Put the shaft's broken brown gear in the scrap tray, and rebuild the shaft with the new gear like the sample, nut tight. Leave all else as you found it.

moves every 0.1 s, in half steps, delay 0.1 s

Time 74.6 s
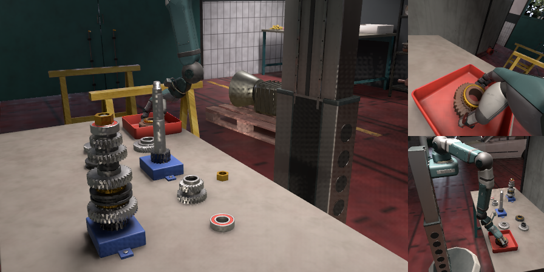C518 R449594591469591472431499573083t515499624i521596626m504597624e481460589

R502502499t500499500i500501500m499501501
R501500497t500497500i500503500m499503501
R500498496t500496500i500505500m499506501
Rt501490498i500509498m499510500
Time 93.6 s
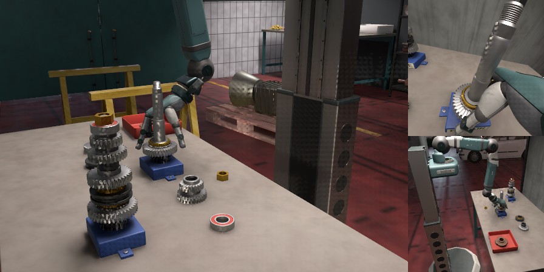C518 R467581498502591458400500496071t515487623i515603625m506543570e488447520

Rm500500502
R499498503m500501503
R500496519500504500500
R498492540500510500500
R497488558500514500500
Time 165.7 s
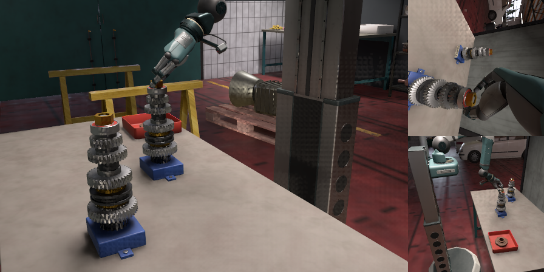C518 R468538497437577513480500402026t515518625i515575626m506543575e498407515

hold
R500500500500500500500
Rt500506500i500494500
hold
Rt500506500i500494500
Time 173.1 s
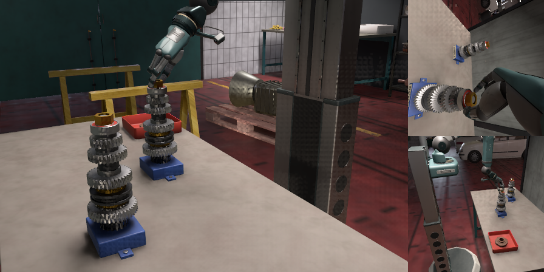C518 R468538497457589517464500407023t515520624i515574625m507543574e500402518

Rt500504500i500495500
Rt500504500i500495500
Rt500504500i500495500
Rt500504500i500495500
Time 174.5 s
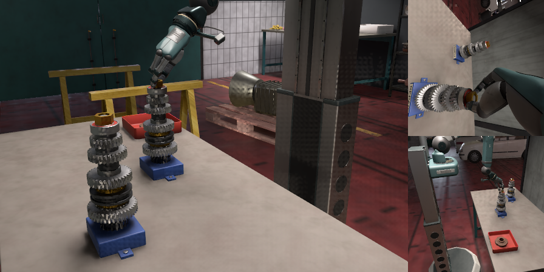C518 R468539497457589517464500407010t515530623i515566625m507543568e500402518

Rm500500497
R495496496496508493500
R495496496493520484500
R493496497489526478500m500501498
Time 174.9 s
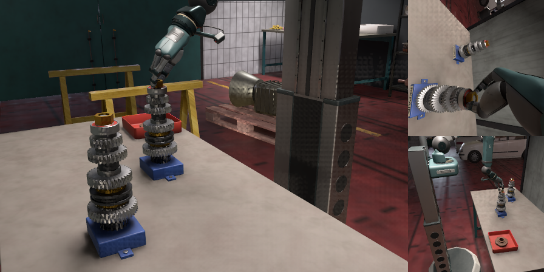C518 R469539497463591517458500409010t513530623i515566624m507544565e500401518

R492494498488528479500
R492494498488528479500t512550468i512449465
R490494499486530480500
R491494501487530482500
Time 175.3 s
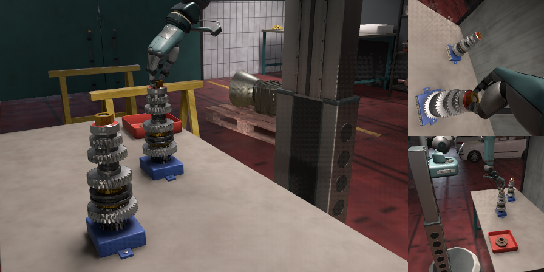C518 R469539497481597514440500420010t508530623i516565624m507545563e500399520

R491494501485530483500
R490494503485532483500t518550468i511450466
R490494503485532486500
R490496506483532487500t521550468
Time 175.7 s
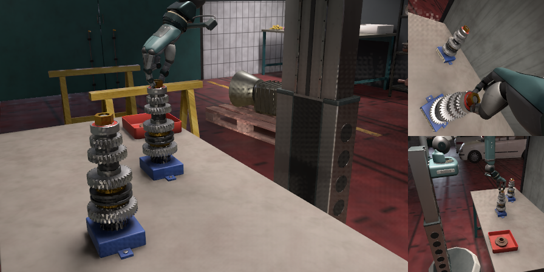C518 R469539497495600506424500435009t503531622i517564624m507545563e499398521

R490496506483532487500
R490496506483532487500t525550468
R489496509482532490500
R491496508489522493500t528549468i510451467
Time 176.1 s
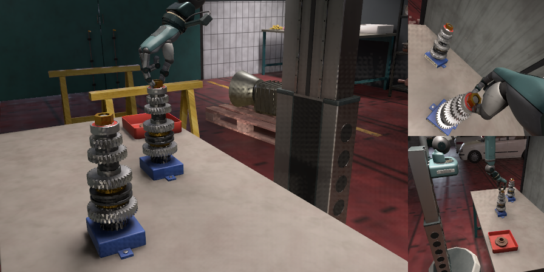C518 R469539496503600493412500453007t500532621i518564624m507545563e498399522

R492496507495510496500
Rt530548467
hold
hold
R491496508495510499500
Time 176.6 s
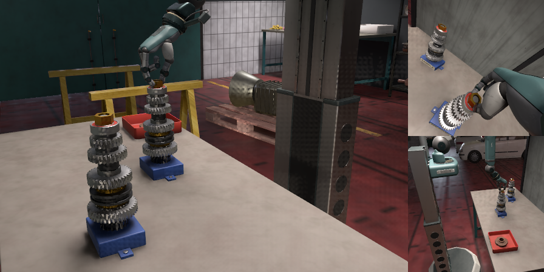C518 R469539496505599491410500456006t499533620i518564624m507545563e498399522

R490496511491518496500
R490496511488520495500
R490496511488520495500
R490496511491516496500
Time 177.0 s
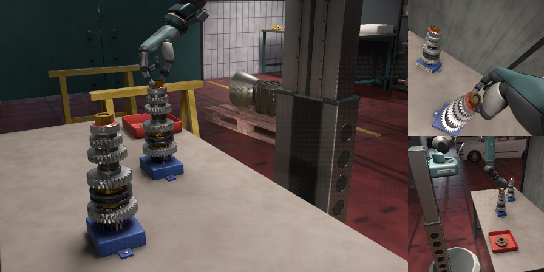C518 R469538496506598483406500466004t498535619i519564624m507545563e498400523

hold
hold
R489496516
R485496523500506500500
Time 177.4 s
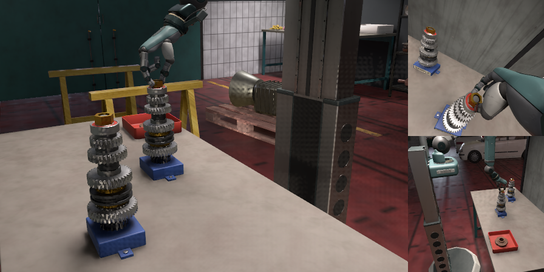C518 R469538496506598482405500468004t497536619i519564624m507545563e497400523

R486496527
R485496530501506502500t523544474i506450466
R483496531
R485496530
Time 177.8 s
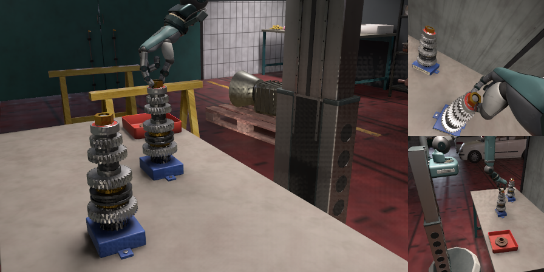C518 R468538497505598482405499469001t497539618i521565624m507545563e497400523

hold
hold
Rt523535480i503454471m500501499
Rt521529486i501459477
R489496525t521524491i500464483
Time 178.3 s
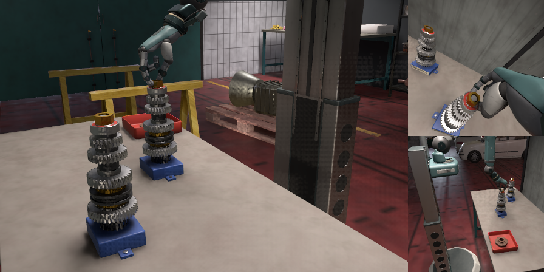C518 R468538497505598482405499469000t497539618i522564625m507545562e497400524

R491496524499504498500t520518495i499470488
R492498518t519516496i498474489
R497500514t519516496i499475489
R503500498499500498500t511514496i502478491
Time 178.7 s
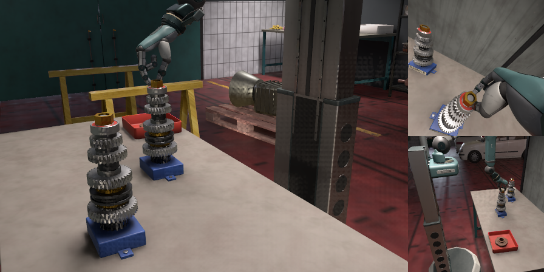C518 R466538500506598481404500471001t506537621i520562625m507546562e496400525

R511498484t506510497i499483494
R511498484t502504499i499495498
R508498490t503499500i502500500
R507498491500498500500t504497501i502502500
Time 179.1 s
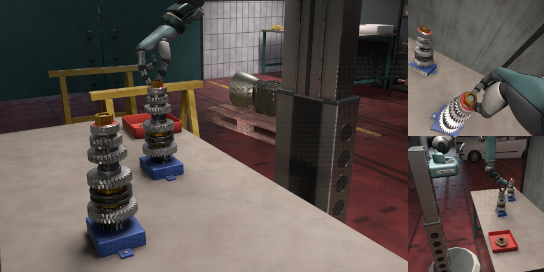C518 R467538498506598481405500470004t500536620i518565626m507546562e497399524

Rt505495501i501503500
R502500496500500500500t511479503i500515500m500499505
R498500501t515472503i498522499m500499506
Rt518473501i497518499m500500506
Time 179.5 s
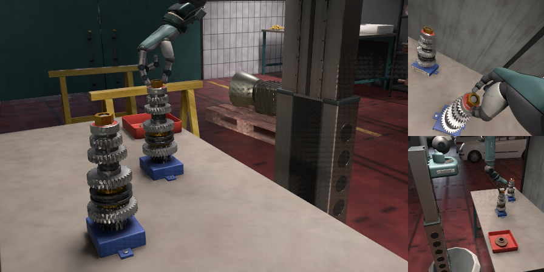C518 R468538497506598481405500470030t509517623i519580626m507544566e497399523

Rt508489500i497505499m499500506
R499500503t501501500i498497500m499499505
R499500503500502500500m500499505
Rt498504501
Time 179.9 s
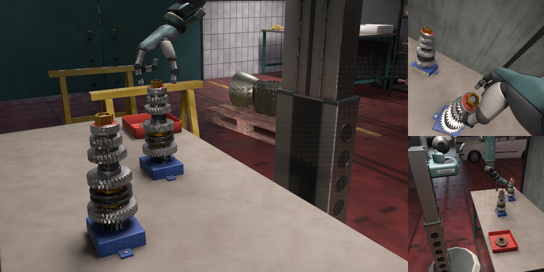C518 R467538497506598481405500470042t516507624i516585625m506544573e497399524

R500500500500500500500
hold
hold
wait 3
R500482500
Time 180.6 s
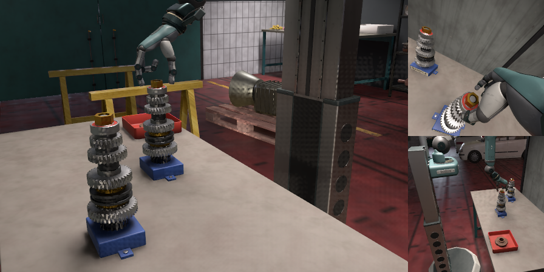C518 R467538497506598481405500470039t515509624i515584625m507544574e497399524

R499460503
R503442517500502500500
R508436533500504500500
R513448557505504501500
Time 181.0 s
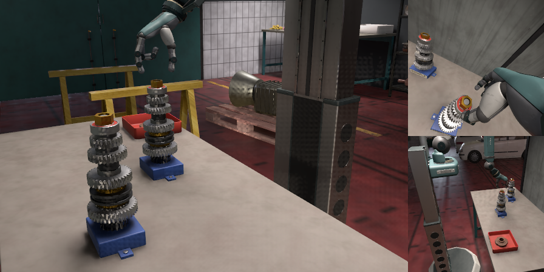C518 R468527501505598481404500472039t515509624i515584625m507544574e502389529

R516466579510504501500
R518480585511504503500
R516486581509506504500
R512490563508504502500
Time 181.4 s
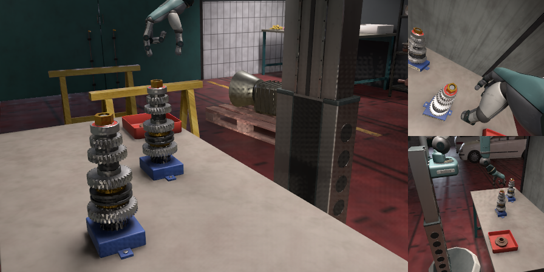C518 R472521518503599487403499475039t515509624i515584625m507544574e504382538

R508494544507504500500
R503498524
hold
hold
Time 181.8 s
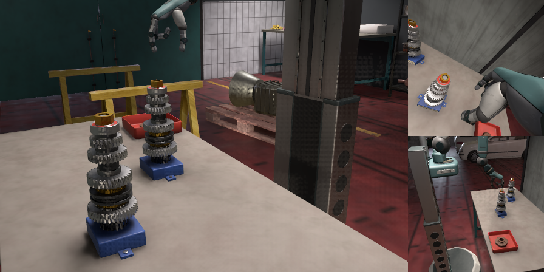C518 R473520524502599490403500477039t515509624i515584625m507544574e503380542

hold
R500500500500500500500
hold
hold
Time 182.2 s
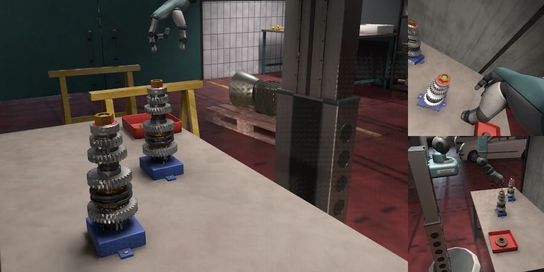C518 R473520524502599490403500477039t515509624i515584625m507544574e503380542

hold
hold
hold
hold
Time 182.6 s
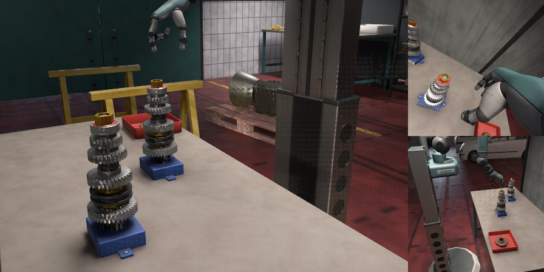C518 R473520524502599490403500477039t515509624i515584625m507544574e503380542

done
